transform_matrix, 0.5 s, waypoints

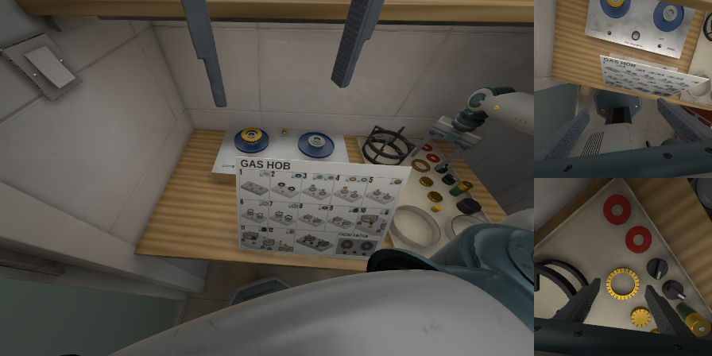R 423 -786 45, 0 0 -100, -91 -42 0, 84. L 309 -95 495, -1 -1 -100, 0 -100 1, 128. Base. Camera 125 -24 585, 58 -16 -80, -27 -96 0
right matrix: 0.418 -0.909 0.001 0.423 -0.909 -0.418 -0.004 -0.786 0.004 0.001 -1.000 0.045; gripper: 0.084
left matrix: 1.000 0.000 -0.005 0.309 0.000 -1.000 -0.006 -0.095 -0.005 0.006 -1.000 0.495; gripper: 0.128
base: 0.000 0.000 0.000

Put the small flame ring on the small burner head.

right matrix: 0.418 -0.909 -0.002 0.423 -0.909 -0.418 -0.004 -0.785 0.003 0.003 -1.000 0.019
left matrix: 1.000 0.000 0.000 0.309 0.000 -1.000 0.000 -0.095 0.000 0.000 -1.000 0.495
